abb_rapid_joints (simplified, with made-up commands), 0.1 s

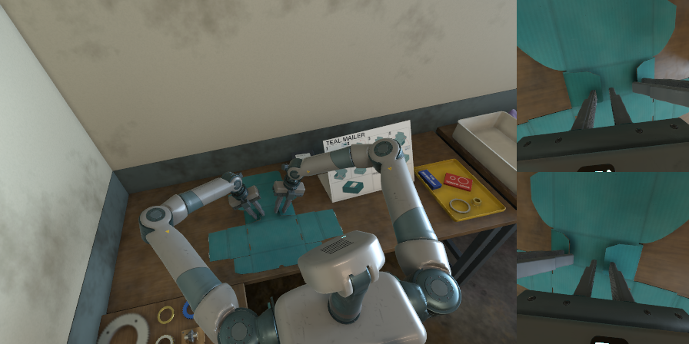R joints 103 15 -119 88 -66 49 -118, 646 31 33, 1 32 -95, -2 -95 -32, 28. L joints 98 36 -110 93 108 -59 50, 647 132 33, -1 -32 -95, -1 -95 32, 28. Torso joints 597. Base. Camera -151 153 1101, 71 -5 -71, -17 -98 -11
T_ROB_R: MoveAbsJ [103.0,15.2,-118.9,87.7,-65.7,48.6,-118.2], v10, fine, tool0;
T_ROB_R: g_MoveTo 28.2;
T_ROB_L: MoveAbsJ [97.6,35.8,-109.9,93.5,107.6,-59.1,50.5], v10, fine, tool0;
T_ROB_L: g_MoveTo 28.1;
Set_torso [596.9];
Set_base [0.0,0.0,0.0];

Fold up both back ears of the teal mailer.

T_ROB_R: MoveAbsJ [107.8,16.1,-118.2,90.7,-64.6,52.6,-116.0], v200, fine, tool0;
T_ROB_R: g_MoveTo 31.0;
T_ROB_L: MoveAbsJ [102.3,37.3,-109.6,96.8,108.2,-63.0,52.9], v200, fine, tool0;
T_ROB_L: g_MoveTo 31.0;
